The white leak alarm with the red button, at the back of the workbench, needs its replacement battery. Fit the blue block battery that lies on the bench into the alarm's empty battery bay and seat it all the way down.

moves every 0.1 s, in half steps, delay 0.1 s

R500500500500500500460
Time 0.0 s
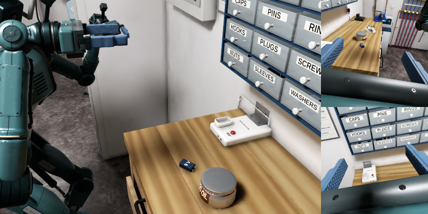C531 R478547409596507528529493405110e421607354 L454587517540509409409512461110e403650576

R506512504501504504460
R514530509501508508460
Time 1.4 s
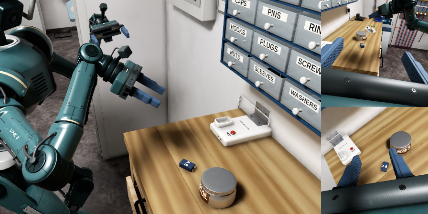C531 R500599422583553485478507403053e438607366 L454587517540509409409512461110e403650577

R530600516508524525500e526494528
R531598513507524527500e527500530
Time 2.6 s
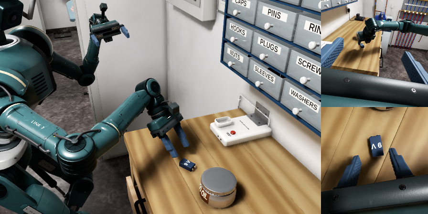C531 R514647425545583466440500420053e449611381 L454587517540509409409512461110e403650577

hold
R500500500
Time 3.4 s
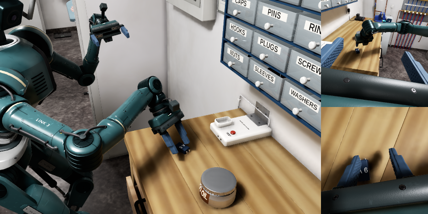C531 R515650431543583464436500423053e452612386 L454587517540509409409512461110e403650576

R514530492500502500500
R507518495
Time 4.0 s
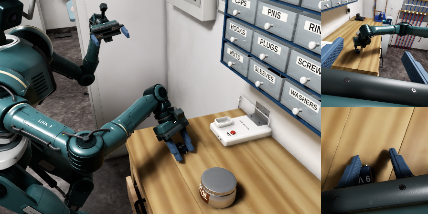C531 R518655430542583463434500425054e453615388 L454587517540509409409512461110e403650576

R500500500500500500460
R500500500500500500460
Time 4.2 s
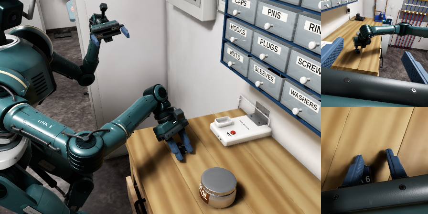C531 R518655430542583463434500425038e452615388 L454587517540509409409512461110e403650576

R500500500500500500467
hold
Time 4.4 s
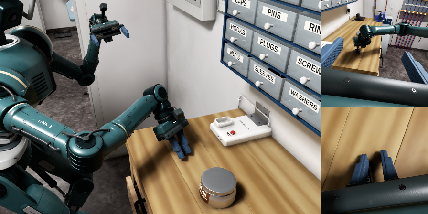C531 R517655430542583463434500425020e452615388 L454587517540509409409512461110e403650576

hold
hold
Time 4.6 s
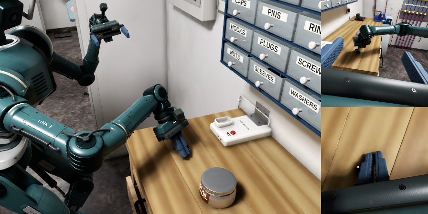C531 R518655430542583463434500425002e452615388 L454587517540509409409512461110e403650576

hold
hold
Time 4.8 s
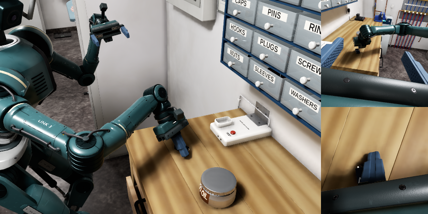C531 R518655430542583463434500425000e452615388 L454587517540509409409512461110e403650576

R499486503
R498472507500500500540
R493462520500500500540e511476511
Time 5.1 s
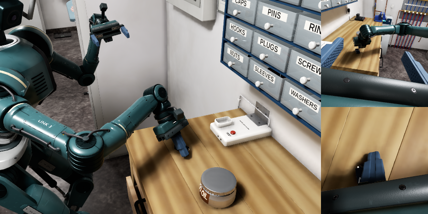C531 R517654430542583463434500425000e453614388 L454587517540509409409512461110e403650576

R485464534500502500540e516466517
R480476547500502500540e520464529
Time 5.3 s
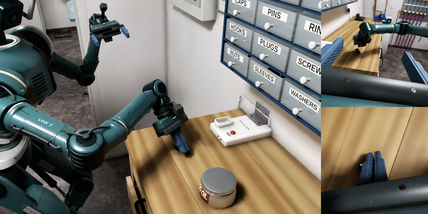C531 R517650432542583463434500425007e453612389 L454587517540509409409512461110e403650576

R479490551500502500538e520472533
R482500542
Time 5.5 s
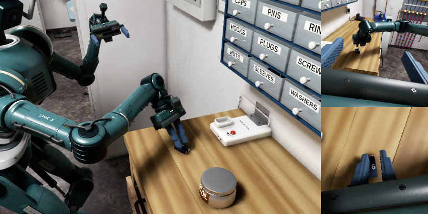C531 R515647437542583463434500425025e455608392 L454587517540509409409512461110e403650576

R487504531501502502500
R493504516
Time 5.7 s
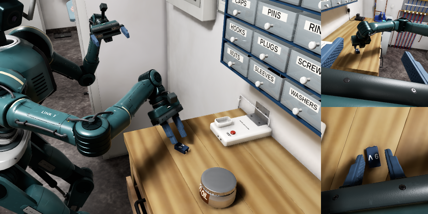C531 R513647441542583462433500426043e457607395 L454587517540509409409512461110e404650577

hold
R500500500
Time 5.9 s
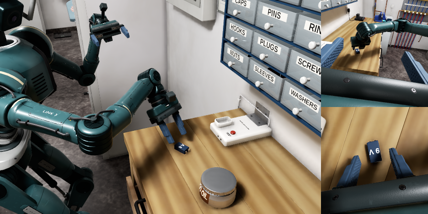C531 R512648443541583462433500426054e457607396 L454587517540509409409512461110e404650577

hold
R500502500
R505508496
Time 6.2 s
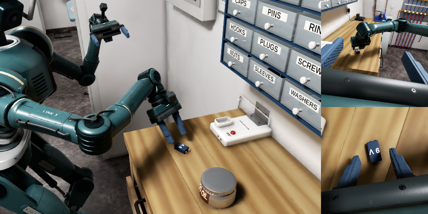C531 R512648443541583462433500426054e458607396 L454587517540509409409512461110e404650577

R510518492
R515526488
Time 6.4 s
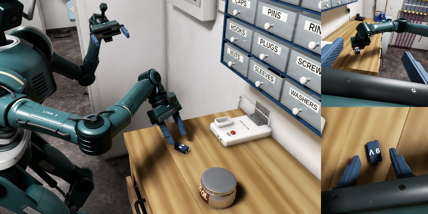C531 R512649443541583462433500426054e457607396 L454587517540509409409512461110e404650577

R516530485
R513526489
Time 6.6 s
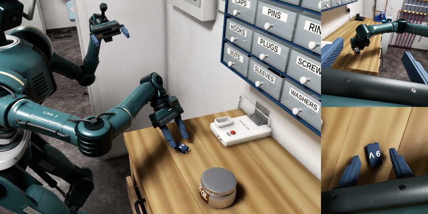C531 R514652442541583462433500426054e457608396 L454587517540509409409512461110e404650577

R508516493
R505508496
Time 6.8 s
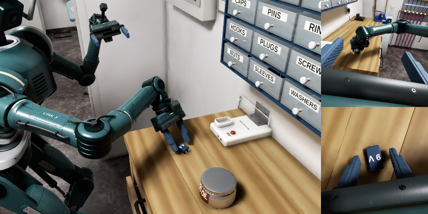C531 R515654441541583462433500426054e457610395 L454587517540509409409512461110e404650577

R501502497
hold
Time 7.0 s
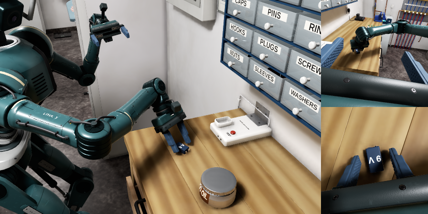C531 R516655440541583462433500426054e457610395 L454587517540509409409512461110e404650577

R500498500499500498460
R500500500499502498460
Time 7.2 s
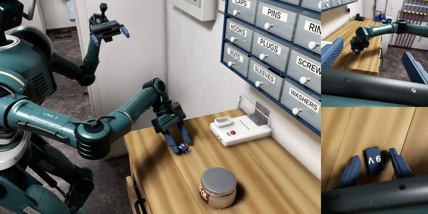C531 R516655440541583462433500426054e457610395 L454587517540509409409512461110e404650577

R500500500500500500460
R500500500501500502460
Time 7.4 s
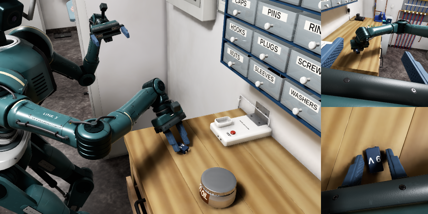C531 R516655440541583462432500427038e457610395 L454587517540509409409512461110e404650577

R500500500500500500467
hold
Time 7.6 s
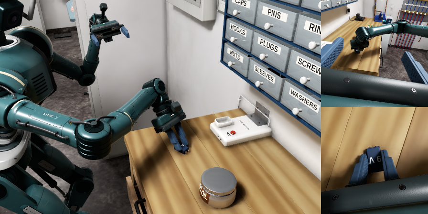C531 R516655440541583462432500426025e457610395 L454587517540509409409512461110e404650577

hold
hold
R501486502500496500500
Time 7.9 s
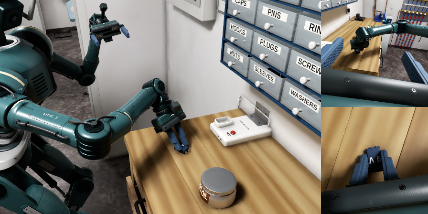C531 R516655440541583462432500426025e457610395 L454587517540509409409512461110e404650577

R501470504500490500500
R507454506500478500500
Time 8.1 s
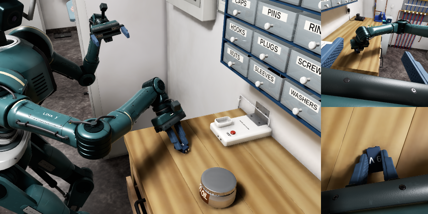C531 R516653440542583463434500425025e457610395 L454587517540509409409512461110e404650577

R513448510500468500500
R519446516500462500500
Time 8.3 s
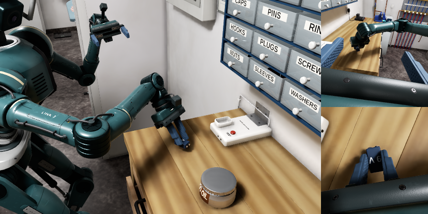C531 R517648441545583467441500419025e456608394 L454587517540509409409512461110e404650577

R524452523501462502500
R531460529500462500500
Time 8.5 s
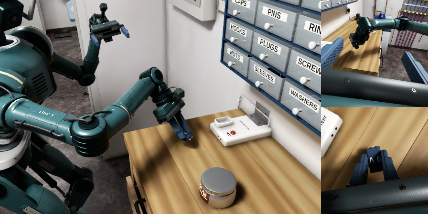C531 R519642443550583474453500412025e456605392 L454587517540509409409512461110e404650577

R537466533500462500500
R542476535500462500500
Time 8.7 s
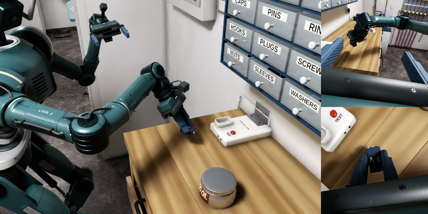C531 R522639446552583481466500406025e456603392 L454587517540509409409512461110e404650577

R544484536500460500500
R547494537499460498500
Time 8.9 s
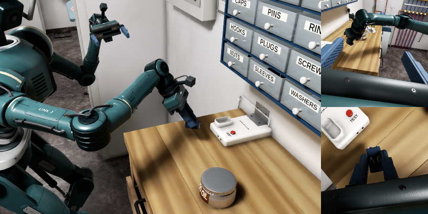C531 R527636450554583488479500402025e457601393 L454587517540509409409512461110e404650577

R547498537500462500500
R547504537500462500500
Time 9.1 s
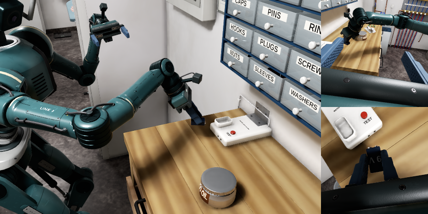C531 R532636454556583496494500400025e458601395 L454587517540509409409512461110e404650577

R546506535500460500500
R546510534500462500500
